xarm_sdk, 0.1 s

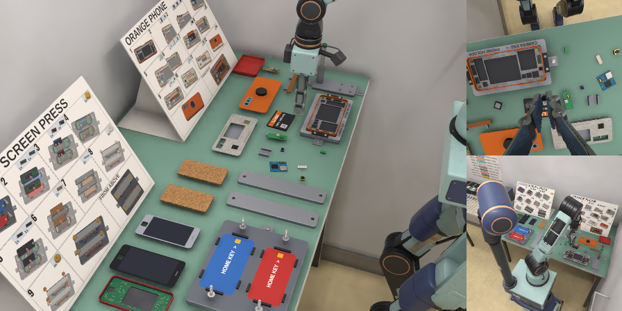R 454 -97 79, 1 0 -100, -9 100 -1, 10. Base. Camera 233 1107 933, 24 -73 -64, -95 -33 2
arm.set_servo_cartesian([453.6, -97.2, 78.7, -179.7, 0.7, -174.8])
arm.set_gripper_position(61)
base.move(0.0, 0.0, 0.0)

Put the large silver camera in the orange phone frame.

arm.set_servo_cartesian([418.0, -107.8, 58.9, -179.7, 0.1, -178.7])
arm.set_gripper_position(45)
base.move(0.0, -0.1, 0.0)
